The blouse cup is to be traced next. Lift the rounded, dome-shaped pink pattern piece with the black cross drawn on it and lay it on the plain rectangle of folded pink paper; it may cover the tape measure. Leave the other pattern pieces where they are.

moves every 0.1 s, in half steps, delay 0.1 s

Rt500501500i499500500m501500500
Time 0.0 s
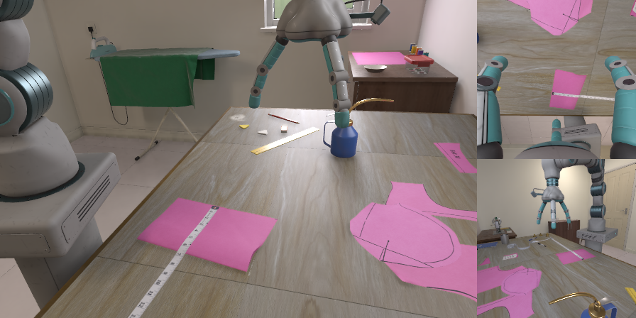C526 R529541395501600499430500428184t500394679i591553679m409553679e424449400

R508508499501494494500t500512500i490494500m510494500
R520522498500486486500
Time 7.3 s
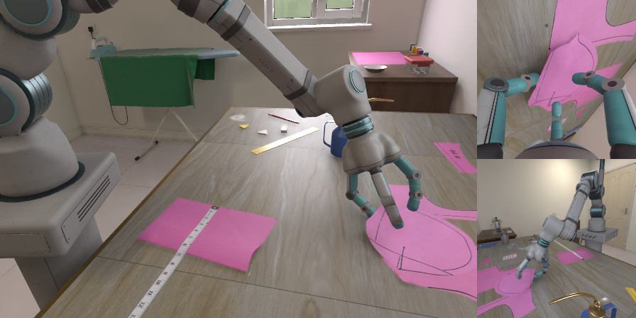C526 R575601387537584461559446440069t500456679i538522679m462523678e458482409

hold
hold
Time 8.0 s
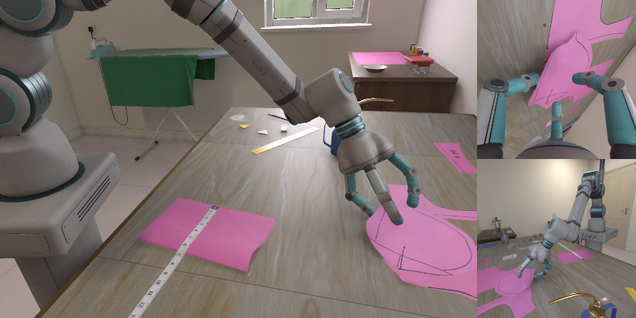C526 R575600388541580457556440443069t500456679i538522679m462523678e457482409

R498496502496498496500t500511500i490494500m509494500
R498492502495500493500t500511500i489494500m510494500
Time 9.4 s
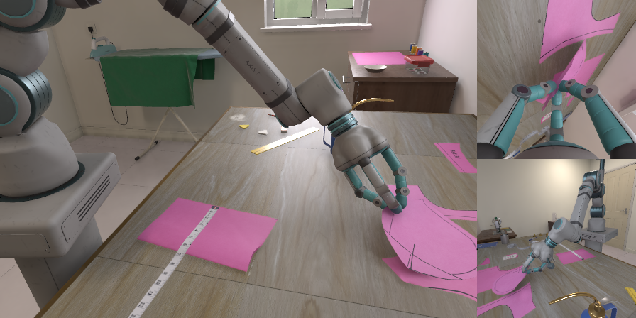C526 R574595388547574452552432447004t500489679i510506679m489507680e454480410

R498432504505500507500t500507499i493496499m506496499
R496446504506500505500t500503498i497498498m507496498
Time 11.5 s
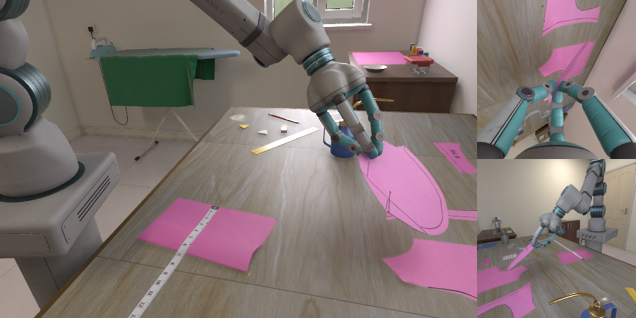C526 R553563391544578456555438444000t500490681i508506682m493506680e428457407

R396478511
R394486510
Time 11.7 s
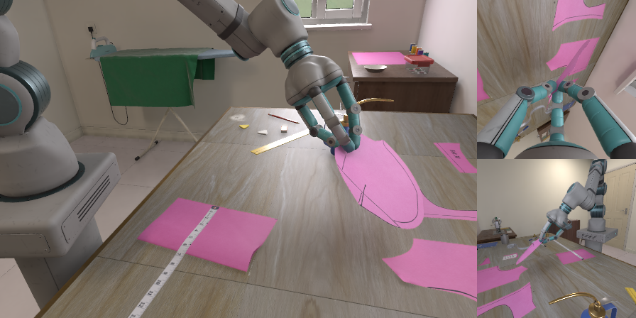C526 R544561392543579456555438444000t500490681i508506682m493506680e423454406

R390498510
R390504510502500502500
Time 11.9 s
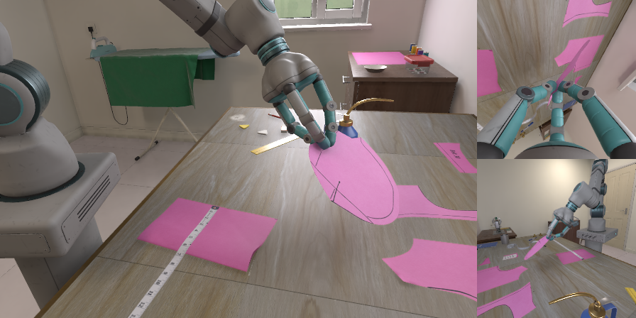C526 R533560393543579456555438444000t500490681i508506682m493506680e413451404

R392512512
R394518512502502504500
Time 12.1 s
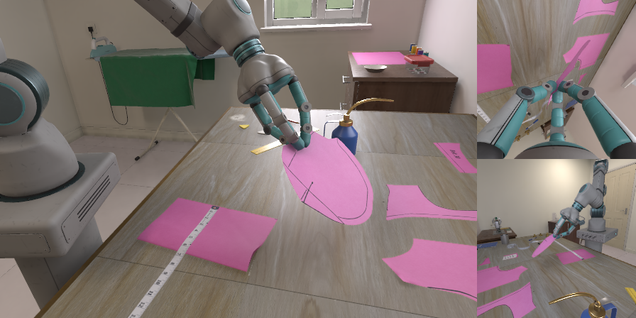C526 R521560394543579457555439443000t500490681i508506682m493506680e403449401

R396526513
R396532513e441496471
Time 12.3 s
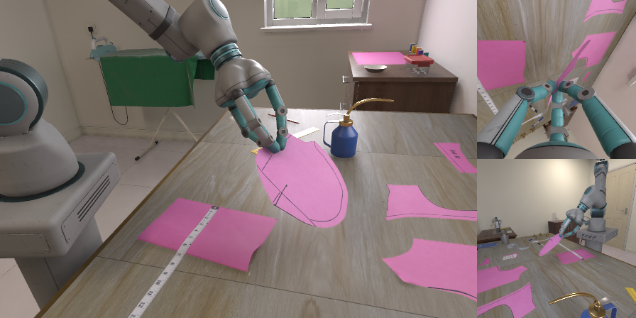C526 R506563396543580457556440443000t500490681i508506682m493506680e390448396

R398538513502500504500
R402544515
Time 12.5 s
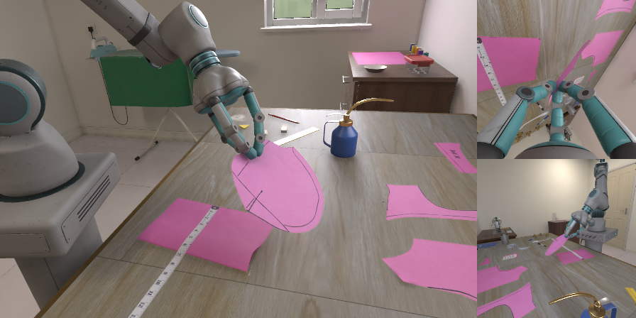C526 R495567397542580457556440443000t500490681i508506682m493506680e384448393

R406552516
R410560516502502502500
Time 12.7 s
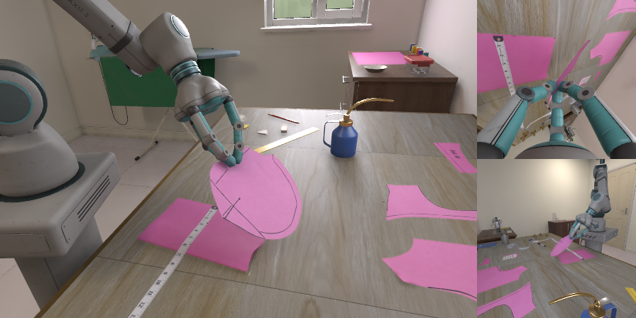C526 R487571399542580458556440443000t500490681i508506682m493506680e381449391

R416568517
R424574518502500504500
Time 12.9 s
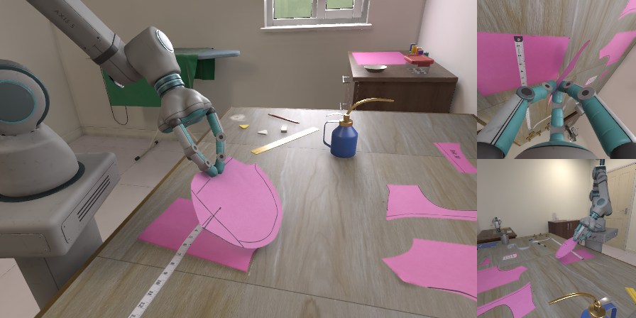C526 R476580401542580457556440442000t500490681i508506682m493506680e379451387

R434580517504500504500e511528493
R446580516e507542493
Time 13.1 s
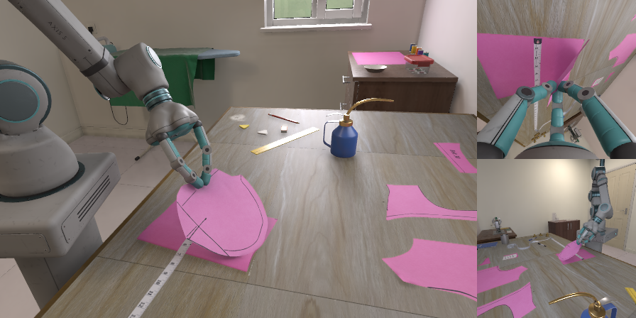C526 R470586402541581458557441443000t500490681i508506682m493506680e379451387

R460572514e514540504
R474562513e520526516
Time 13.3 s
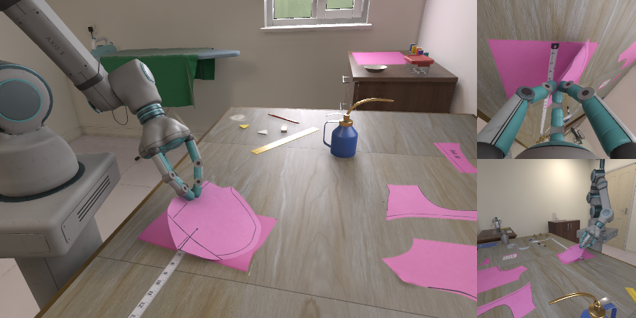C526 R464595404541581458557441442000t500490681i508506682m493506680e380456386

R485548510
R489534507
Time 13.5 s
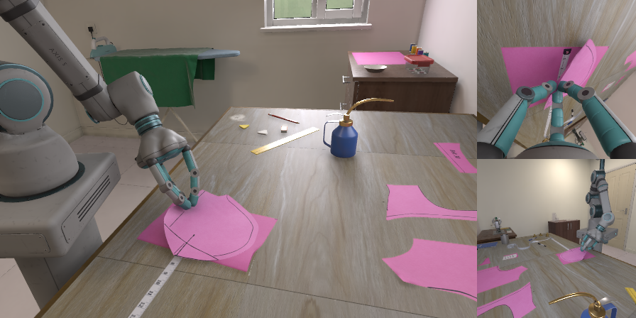C526 R462601405541581458557442442000t500490681i508506682m493506680e383459388

R494516503502500502500
R500504502
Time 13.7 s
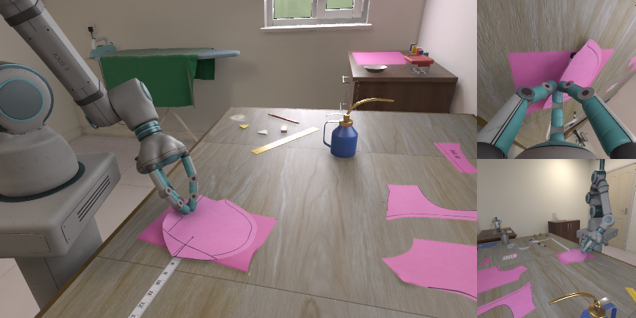C526 R461604406540581458557442442000t500490681i508506682m493506680e385460390

hold
hold
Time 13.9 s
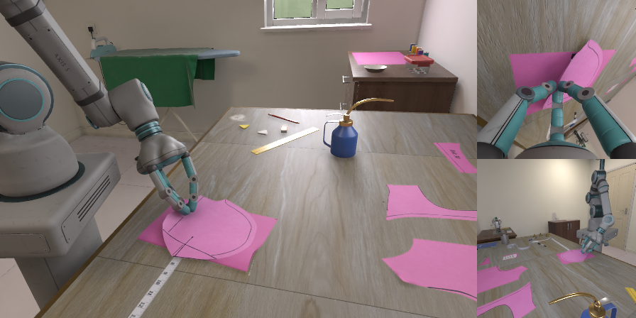C526 R461604406540582458557442441000t500490681i508506682m493506680e385460390

R502496496t500508496i492494495
R505494494t500502497i497497496m501497497
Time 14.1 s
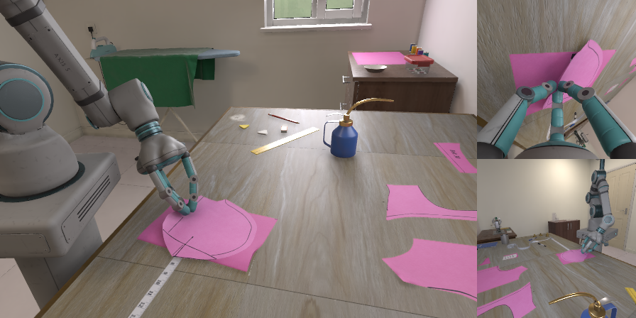C526 R461604406540582459557443441000t500490681i508506682m493506680e385460390

R502492498t500491498i508503498m491503499
R498490504t500483499i515507498m485507499
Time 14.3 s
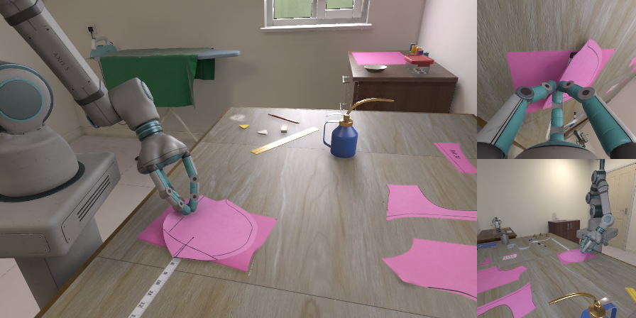C526 R462603405540582459557443441001t500489681i508506681m492506680e385460390

R486490515t500483499i516508499m484508500
R475488525t500490499i511506500m490506500
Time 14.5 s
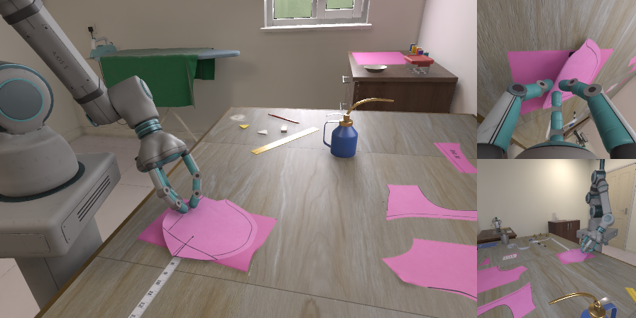C526 R461602407540582459557443441026t500476680i519511679m481511679e384459389

R468476533t500497499
R470456533i501501500e488494460
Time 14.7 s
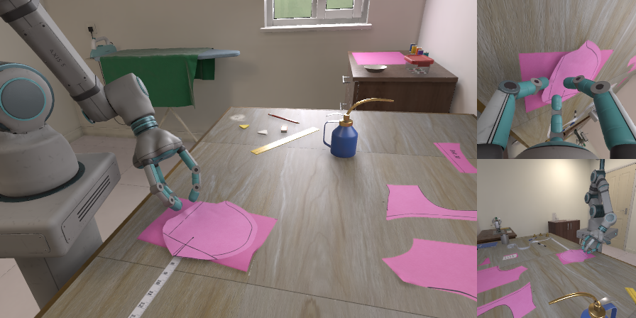C526 R457600410540582459557442442034t500473679i523513679m477514679e384458387

R477436526e479500437
R482422518e474508425
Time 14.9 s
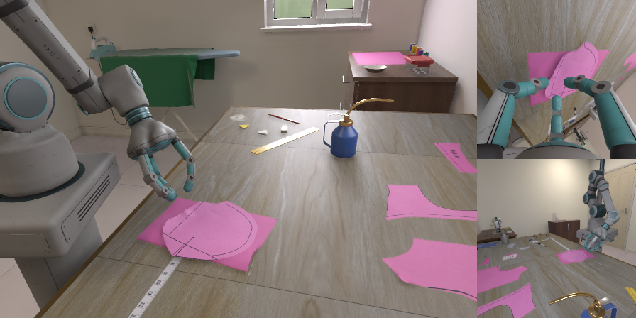C526 R454593413541582459557442442035t500472679i524514679m477514679e382458380

R489420511e476514427
R495424508e480512441
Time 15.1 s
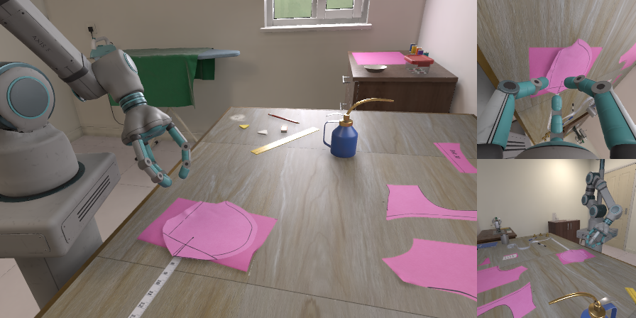C526 R453584414540582459557443441035t500472679i523514679m477514679e379460371

R500440502
R500458500e491508475
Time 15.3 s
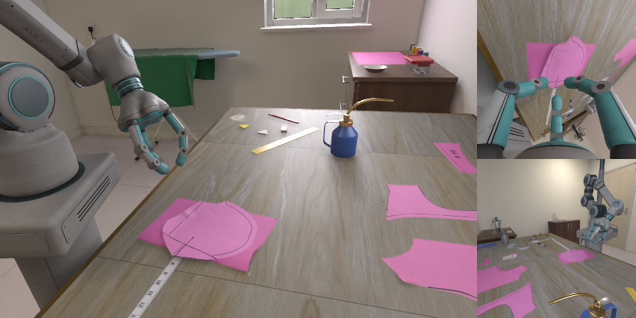C526 R453579415540582460557443441035t500472679i523514679m477514679e378461368

R500478500e495508487
hold
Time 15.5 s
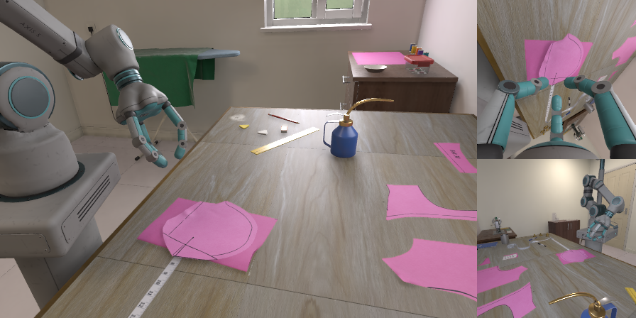C526 R453575415540582459557443441035t500472679i523514679m477514679e376462364

hold
hold
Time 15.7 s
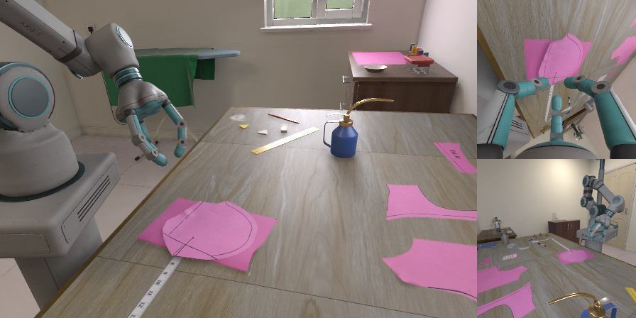C526 R453575415540582459557443441035t500472679i523514679m477514679e377462364

hold
hold
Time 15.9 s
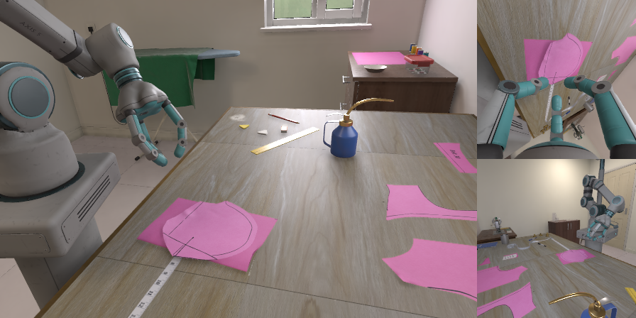C526 R453575415540582459557443441035t500472679i523514679m477514679e377462364

hold
hold
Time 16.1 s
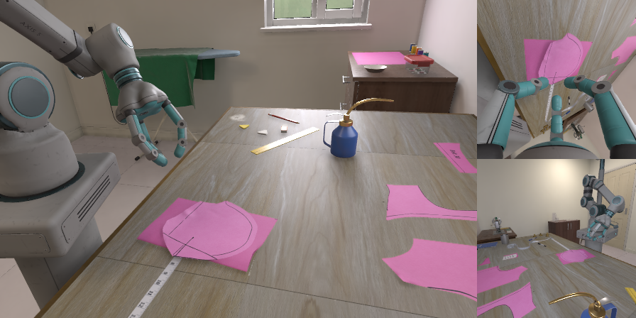C526 R453575415540582459557443441035t500472679i523514679m477514679e377462364

hold
hold
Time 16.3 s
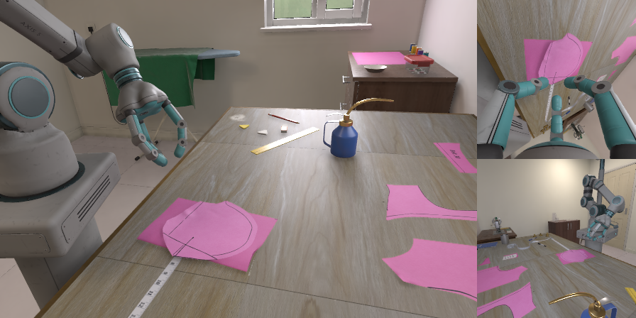C526 R453575415540582459557443441035t500472679i523514679m477514679e377462364

hold
hold
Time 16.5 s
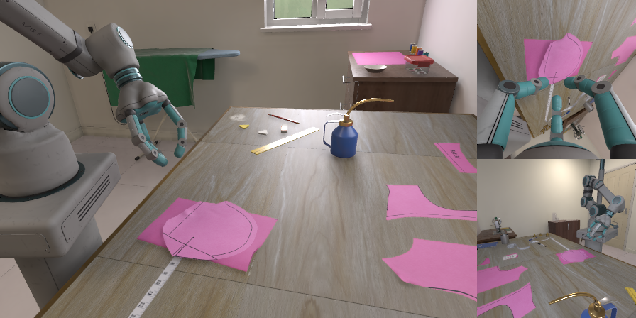C526 R453575415540582459557443441035t500472679i523514679m477514679e377462364

hold
hold
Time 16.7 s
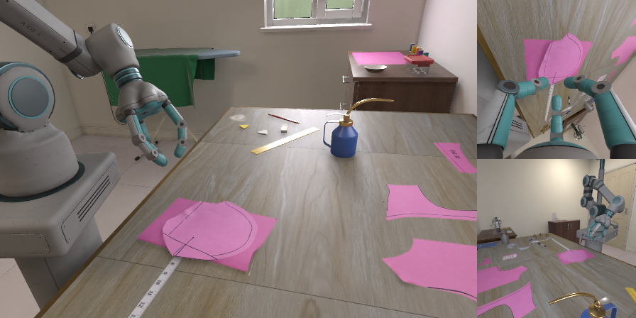C526 R453575415540582459557443441035t500472679i523514679m477514679e377462364

hold
hold
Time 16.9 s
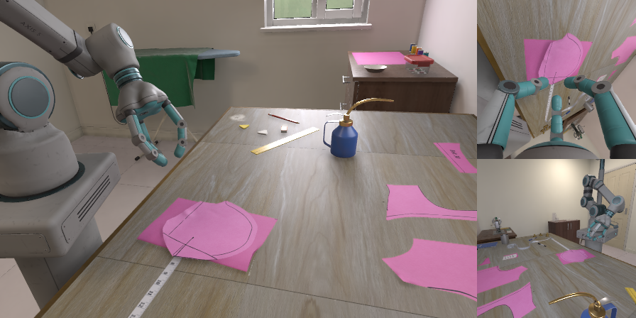C526 R453575415540582459557443441035t500472679i523514679m477514679e377462364

hold
hold
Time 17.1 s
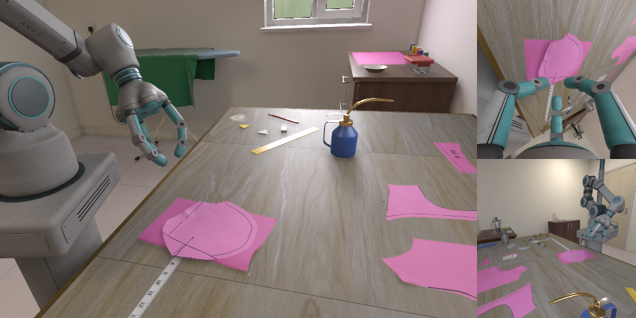C526 R453575415540582459557443441035t500472679i523514679m477514679e377462364

done
